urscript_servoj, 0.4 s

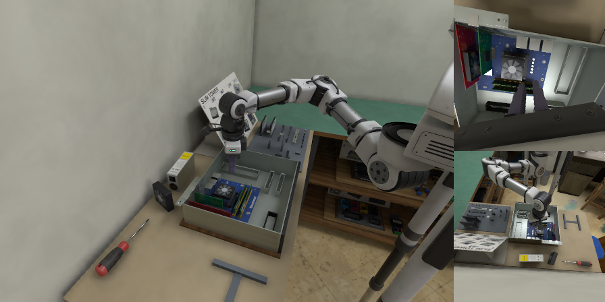R joints 34 104 -82 111 -74 92 35, 655 182 119, 0 0 -100, 69 -72 0, 14. Torso joints 556. Base. Camera 228 666 623, 56 -61 -56, -73 -68 0
servoj([0.5866, 1.8153, -1.4377, 1.9340, -1.2958, 1.6046, 0.6083])
rq_move(222)
set_torso([0.556])
set_base([0.000, 0.000, 0.0000])

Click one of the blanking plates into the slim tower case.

servoj([0.8480, 1.7605, -1.3799, 2.0229, -1.3218, 1.6607, 0.1067])
set_base([0.000, 0.000, -0.0001])
